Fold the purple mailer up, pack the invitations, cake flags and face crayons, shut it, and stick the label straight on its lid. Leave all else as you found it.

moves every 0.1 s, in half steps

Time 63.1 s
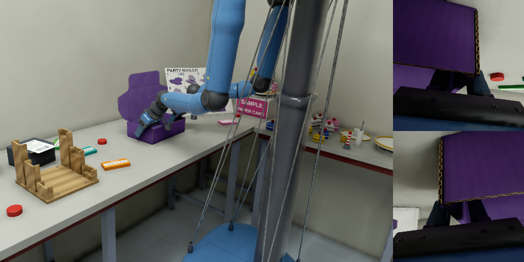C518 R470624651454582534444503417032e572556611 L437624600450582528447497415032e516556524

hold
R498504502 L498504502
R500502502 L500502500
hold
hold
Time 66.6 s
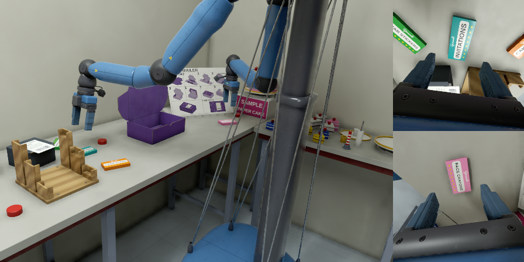C518 R547602684500600500459500591076e579556611 L387602554488598484578500438079e469539537

hold
R500506500e500506500 L502506500e502508500
R502520500e500522500 L502520500e502522500
R502536500e500536500 L500536500e500536502
R500540500e500542500 L500542500e500542502
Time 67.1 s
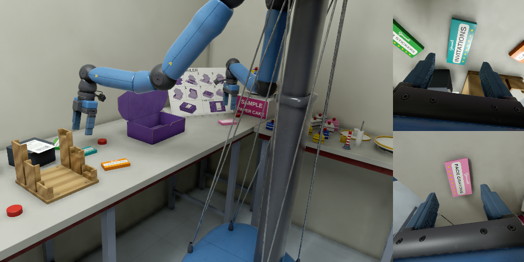C518 R548608684500600500459500591076e579560611 L387609554488598484578500438079e469543537

R498536500e500538500 L498536502e502540500
R500522500e500526500 L500522500e500526500
L500506500
hold
hold
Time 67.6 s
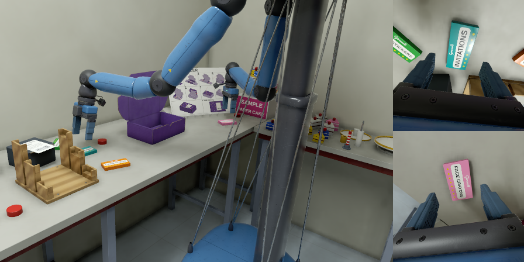C518 R547612684500600500459500591076e578566612 L387612554488598484578500438079e469549537

hold
hold
L495526489500500500497
L493550479
L496560483
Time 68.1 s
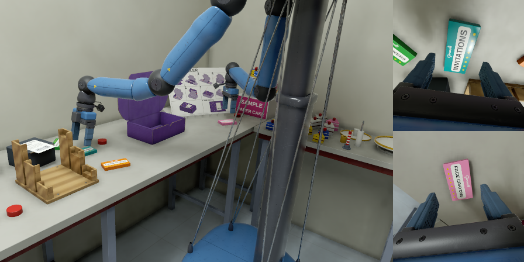C518 R547612684500600500459500591076e579566611 L386620551488598484578500438079e468548536

L499560492500500502500
L500548498500500502497
R500500500 L500532500500500500497
L500516500
L500504500500500500497
